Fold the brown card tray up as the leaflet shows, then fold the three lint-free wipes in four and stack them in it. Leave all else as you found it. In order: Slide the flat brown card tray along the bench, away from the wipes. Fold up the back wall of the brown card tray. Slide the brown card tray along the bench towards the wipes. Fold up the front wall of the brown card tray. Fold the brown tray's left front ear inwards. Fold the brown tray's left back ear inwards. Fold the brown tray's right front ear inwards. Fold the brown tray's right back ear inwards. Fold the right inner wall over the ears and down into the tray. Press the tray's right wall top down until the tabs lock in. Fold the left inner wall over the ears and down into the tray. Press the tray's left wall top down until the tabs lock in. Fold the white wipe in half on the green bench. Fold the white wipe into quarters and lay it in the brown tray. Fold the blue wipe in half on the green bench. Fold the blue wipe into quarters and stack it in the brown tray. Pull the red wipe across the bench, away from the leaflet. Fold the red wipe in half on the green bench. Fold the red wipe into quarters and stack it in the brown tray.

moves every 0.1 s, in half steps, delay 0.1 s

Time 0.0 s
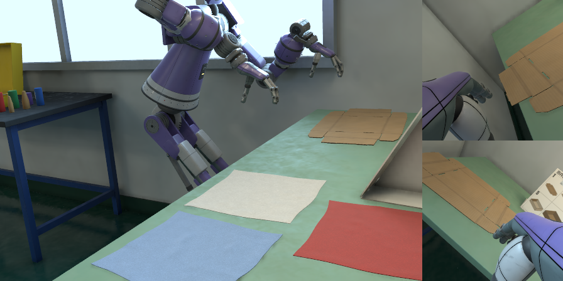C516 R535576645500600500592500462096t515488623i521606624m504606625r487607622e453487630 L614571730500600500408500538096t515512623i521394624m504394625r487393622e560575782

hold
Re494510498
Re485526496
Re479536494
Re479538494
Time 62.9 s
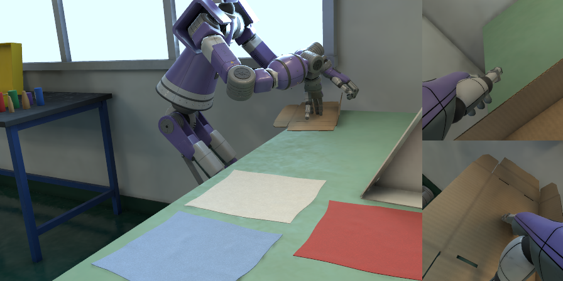C516 R586602678489597479538524590096t515494624i525640601m504651605r488631608e519559635 L623594706501600504405500532000t565404580i523420605m505416611r487422606e577575778

Rm500498501 L508470515495498503500
Rm500497502 L503482519496496501500
Rm500497504 L489492526
Rm500496505 L472500532
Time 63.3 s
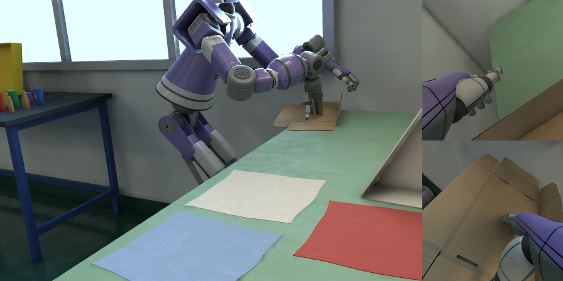C516 R586602678489597478538524589096t515494624i525640601m504651603r488632608e519559635 L624587709500600500405500530000t565404580i523420605m505416611r487422606e578574780

Rm500496506 L459504534
L452506536
Rm500495506 L453506534
Rm500496504 L458510532
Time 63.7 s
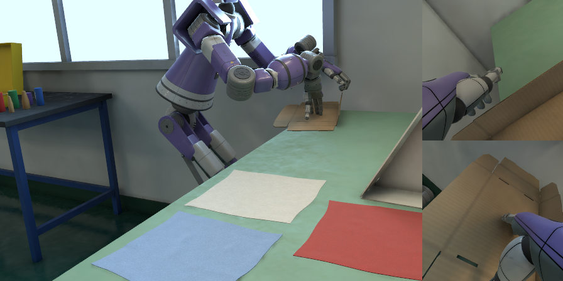C516 R586602678489597478538524589096t515494624i525640601m504652604r488632608e519559635 L616588716501600500405501530000t565404580i523420605m505416611r487422606e574577787

Rm500502497 L461522526
Rm500505494 L467534522
Rm501505494 L477542514e477508531
Rm501505494 L490544507
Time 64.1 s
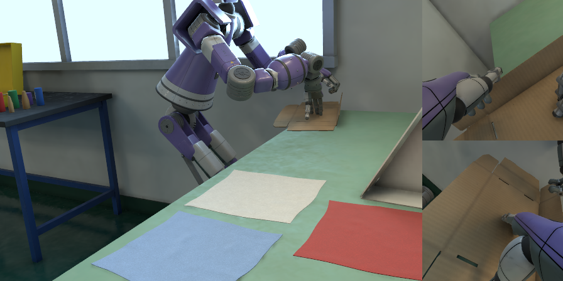C516 R586602678489597479538524590096t515494624i525640601m504652604r488632608e519559635 L608591722501600500405501530000t565404580i523420605m505416611r487422606e568581794

Rm500504494 L499546502
Rm500501499 L502544499
Rm499499501 L505536497
L506526500
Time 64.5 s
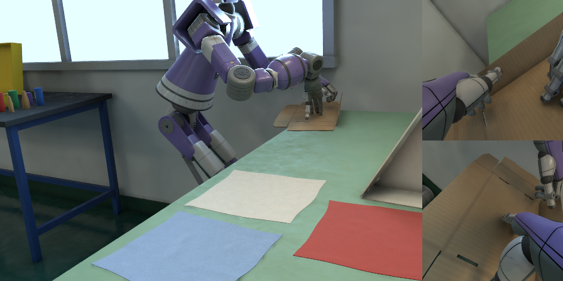C516 R586602678489597478538524589096t515494624i525640601m505657598r488632608e519559635 L606601723500600500405500530000t565404580i523420605m505416611r487422606e564582798

Rm500497503
Rm500496505 L502504501
Rm500496504
Rm500495505
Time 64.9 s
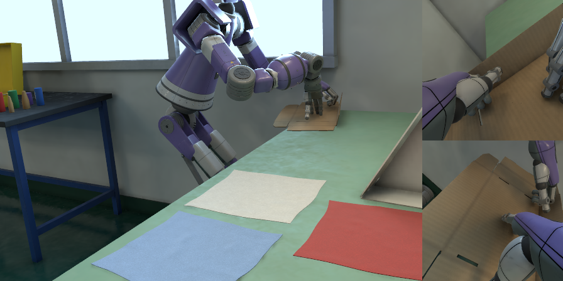C516 R586602678490597478538524589096t515494624i525640601m504654602r488632608e519559635 L607604723500600500405500530000t565404580i523420605m505416611r487422606e563582798

R498514501 L502502499
R496506501497498503500m500493507 L504502499499502502500
R496500499499498502500m500492508 L507500498
R496494499m501492508 L509498498
R498490499497500503500 L507500498
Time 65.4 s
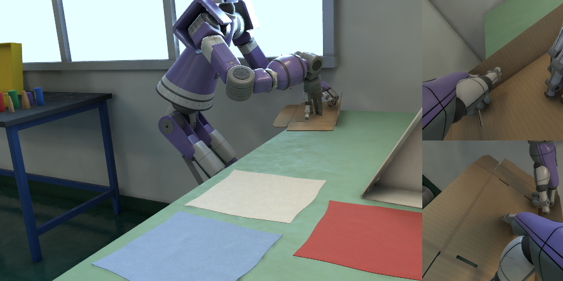C516 R586602678490597479537523590096t515494624i525640601m504650606r487630610e518559635 L608604723500600500405500531000t565404580i523420605m505416611r487422606e564582798

R500492500498500501500m501498502 L507500498
R500496500m501504496 L509500498
R500498500m500507493 L509500496
R500500500500502500500m499505495 L507502496500502500500
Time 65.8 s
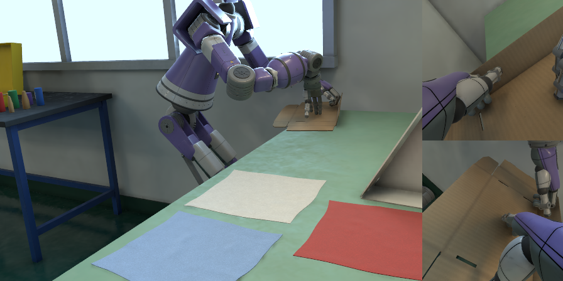C516 R586601678490597478537524590096t515494624i525640601m505646609r488629610e519558634 L609604722500600500405500531000t565404580i523420605m505416611r487422606e564582798

R501500498500504500500 L508502494500504500500
R501500498500506500500 L510500494500506500500
R502500499500508500500 L512500493500508500500
R502500499500510500500 L515500492500508500500
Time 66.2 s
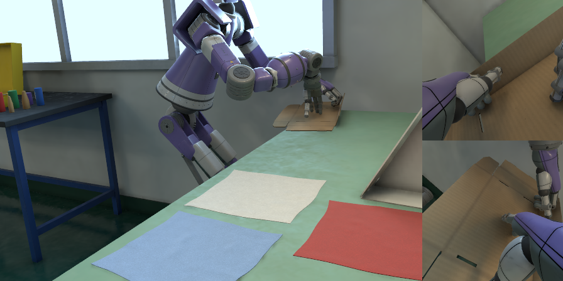C516 R586600678489597479540524589096t515494624i525640601m504651604r488629610e519558634 L611604721500600500406500534000t565404580i523420605m505416611r487422606e566581797

R501500496500510500500 L518500488500510500500
R501500496500512500500 L519500485500512500500
R503502497500512500500 L521500483500512500500
R502502499500514500500 L521500483500512500500
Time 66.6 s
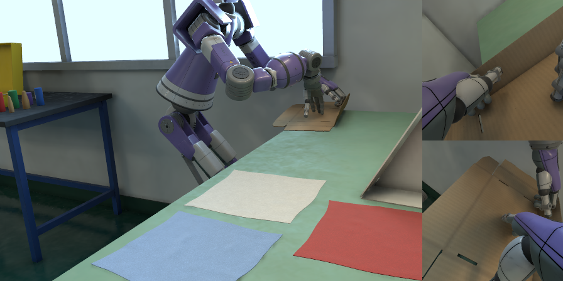C516 R586600677487597479546524586096t515494624i525640601m504651604r488629610e518558634 L615604719500600500408500540000t565404580i523420605m505416611r487422606e568580796

R501500496500514500500 L522500481498514499500
R501500496500514500500 L524500482498516499500
R504500495499514502500 L528500483501516498500
R502502501500496500500 L499502502500498500500
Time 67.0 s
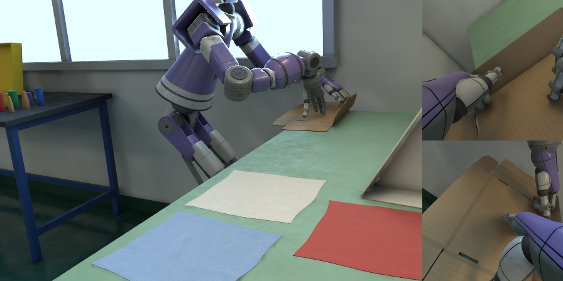C516 R586600676486597481554524581096t515494624i525640601m504651604r488629610e517559634 L617604715499600500412499548000t565404580i523420605m505416611r487422606e571579794

hold
hold
hold
hold
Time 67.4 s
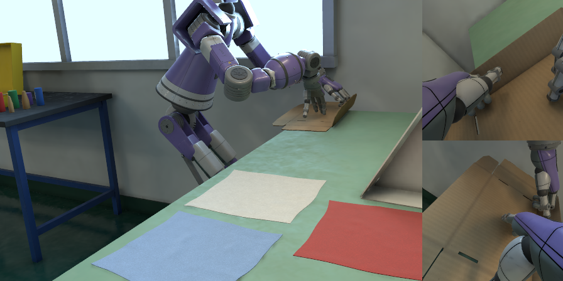C516 R586600676486597481553524582096t515494624i525640601m504651604r488629610e517559634 L617604715499600500412499547000t565404580i523420605m505416611r487422606e570579794

R502492501
R502482501
R502472501
R501466502
R501460502
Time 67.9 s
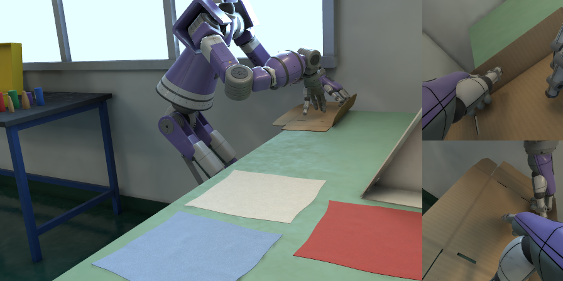C516 R586597676486597481553524582096t515494624i525640601m504651604r488629610e518558633 L617604715499600500412499547000t565404580i523420605m505416611r487422606e570579794

R502462501
R500468500
R500476500
hold
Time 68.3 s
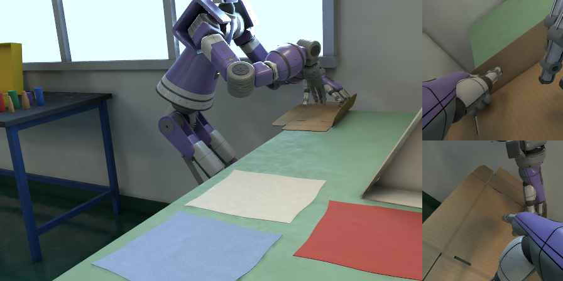C516 R586590676486597481553524582096t515494624i525640601m504651604r488629610e519555632 L617604715499600500412499547000t565404580i523420605m505416611r487422606e570579794

hold
R501500502
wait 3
L503500503
B499499500
L507500506 B499498500
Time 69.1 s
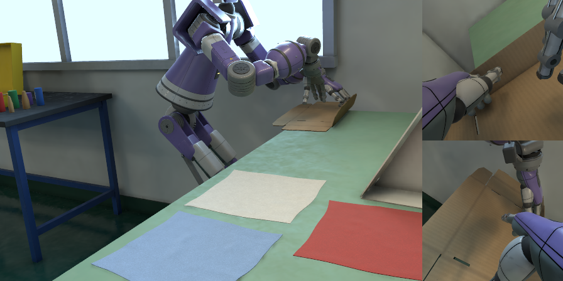C516 R586588676486597481553524582096t515494624i525640601m504651604r488629610e520554632 L617604715499600500412499547000t565404580i523420605m505416611r487422606e570579794

L506500508 B499497499
L507500510 B499496499
L507500510 B498496498
L509500513 B497495498
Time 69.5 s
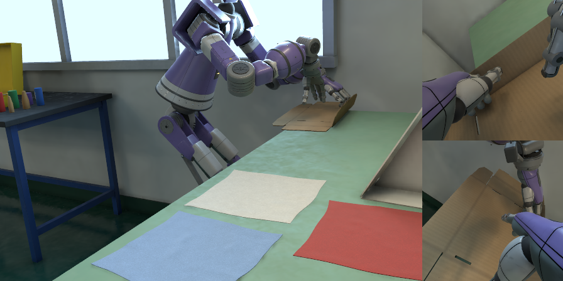C516 R585588675486597481553524581096t515494624i525640601m504651604r488629610e519554631 L618604715499600500412500547000t565404580i523420605m505416611r487422606e570579794

L510500515 B497494498
L512500516500498500500 B497493498
L513500514 B497492497
L515500519 B496491496
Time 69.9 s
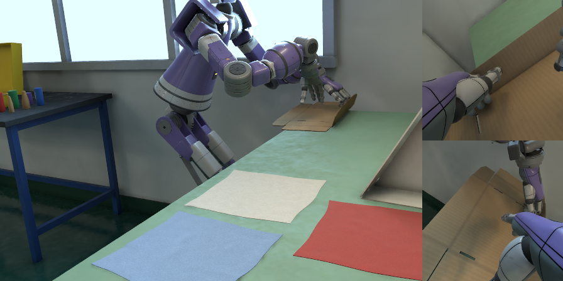C516 R583588673486597481553524581096t515494624i525640601m504651604r488629610e516555630 L618604716499600499412500547000t565404580i523420605m505416611r487422606e569578794

L515500521500498500500 B495490496
L516500523 B495490496
L519500522500498500500 B495489496
L522500525 B495489496
